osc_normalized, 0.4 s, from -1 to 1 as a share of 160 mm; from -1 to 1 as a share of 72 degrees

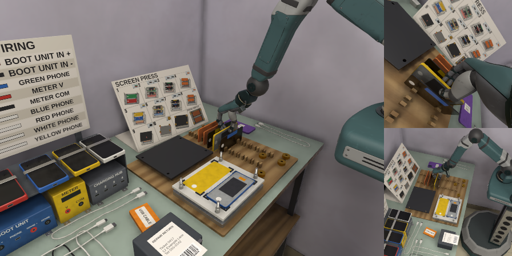R 592 41 86, 1 -7 -100, 99 15 -1, 18, tips 15 30 124, 24 64 125, 6 63 125. Base. Camera -31 735 563, 69 -56 -46, -63 -78 1

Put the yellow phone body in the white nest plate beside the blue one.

[-0.002, -0.001, -0.005, 0.000, 0.000, 0.000, 0.78, 0.001, 0.027, 0.002, 0.000, -0.033, 0.003, 0.000, -0.027, -0.001, 0.000, 0.000, 0.000]
